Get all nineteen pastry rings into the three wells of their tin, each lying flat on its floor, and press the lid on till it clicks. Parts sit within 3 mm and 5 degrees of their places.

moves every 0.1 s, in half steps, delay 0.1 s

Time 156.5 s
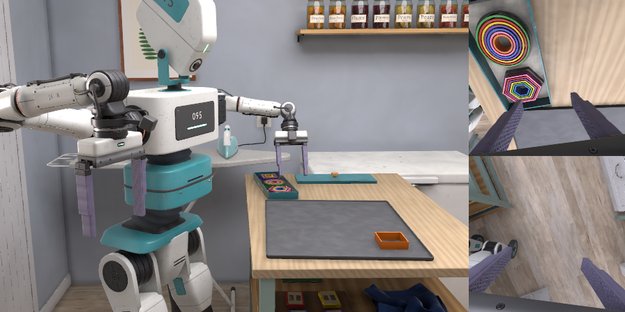C512 R439585481500600500450500413128e374531514 L559621711503590456600500508088e482553756

L549500387498504499500
L548500386
L547500387500502500500
L547500387500504500500
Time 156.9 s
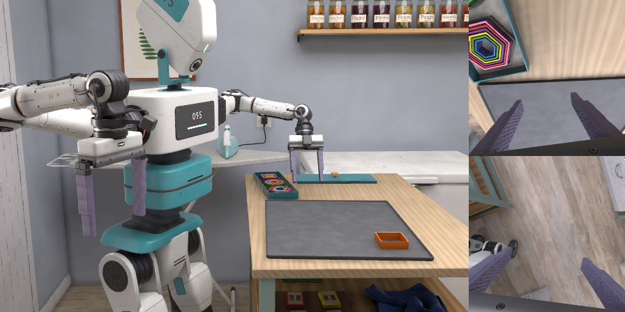C512 R439585481500600500450500413128e374531514 L568621689502589455600501506088e501552753

L548500386498504499500
L549500387498504499500
L548500388
L548498388499502497500
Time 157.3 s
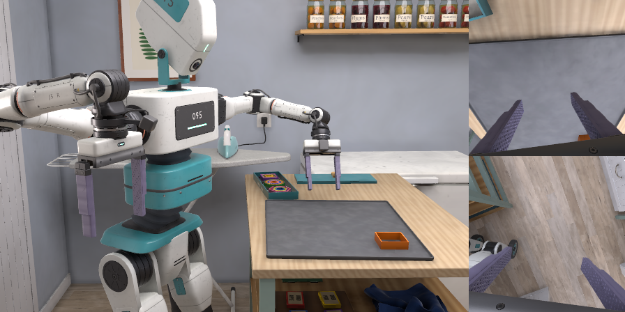C512 R439585481500600500450500413128e374531515 L579621663500589455600501503088e522552743

L548498386499504497500
L548500386
L549500387498502499500e579498415
L548500388498504499500e571494408
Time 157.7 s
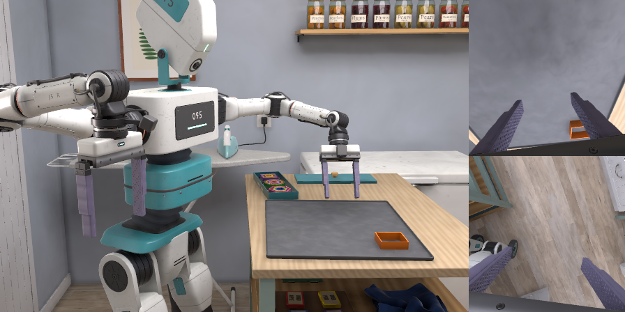C512 R439585481500600500450500413128e374531515 L591621635499589455600501500088e541553726

L548498388
L547500387501502498500
L548498386501504498500
L549500387
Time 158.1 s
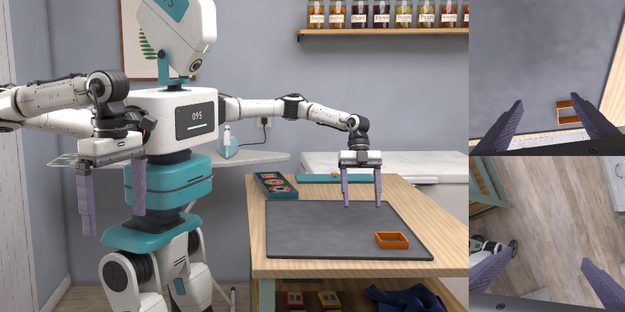C512 R439585481500600500450500413128e374531514 L599621613498589455600501497088e554553701

L548502388498502499500
L546512396
L541522410499500497500
L527528444
